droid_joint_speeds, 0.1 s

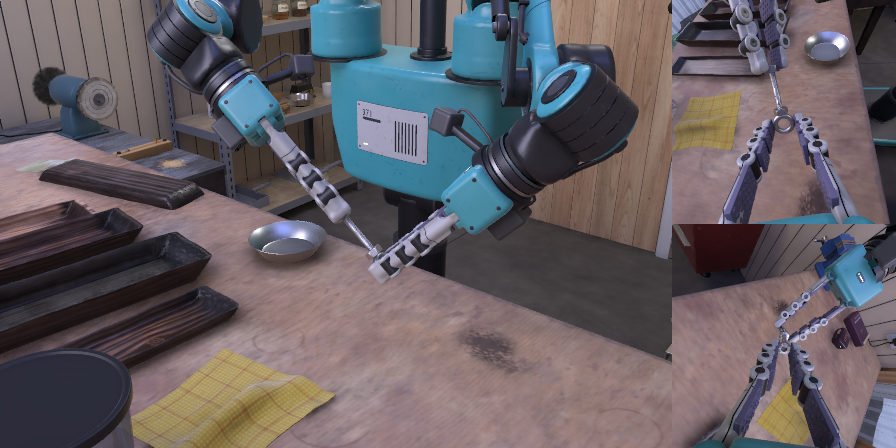R joints -28 66 118 45 81 60, 617 332 151, -18 69 -70, 64 62 45, 15. L joints 38 63 133 43 105 73, 598 407 99, 19 -68 -71, -96 -26 0, 30. Torso joints 317. Camera 1123 827 443, -66 -63 -41, -68 73 -3

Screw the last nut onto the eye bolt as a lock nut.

[-0.01, 0.01, -0.03, -0.03, 0.02, 1.14, 1.00, 0.00, 0.00, 0.00, 0.00, 0.00, 0.00, 0.82, 0.000]
